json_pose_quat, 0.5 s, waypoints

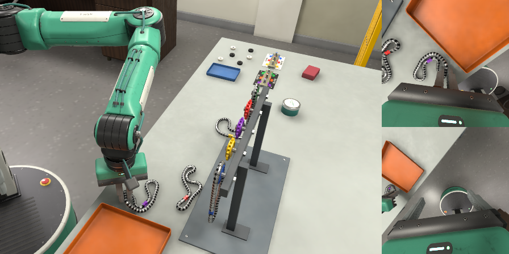R 626 84 223, 0 0 -100, 0 -100 0, 110. L 603 372 34, 0 0 -100, -29 -96 0, 8. Camera 1124 217 704, -64 42 -64, 51 86 5
{"right": {"position": [0.626, 0.084, 0.223], "rotation": [0.001, 1.000, 0.000, -0.001], "gripper": 0.110}, "left": {"position": [0.603, 0.372, 0.034], "rotation": [0.002, -0.989, 0.146, 0.000], "gripper": 0.008}}

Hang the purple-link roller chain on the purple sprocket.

{"right": {"position": [0.625, 0.083, 0.223], "rotation": [0.000, 1.000, 0.000, -0.001]}, "left": {"position": [0.634, 0.480, 0.195], "rotation": [0.088, -0.937, 0.335, -0.052], "gripper": 0.000}}
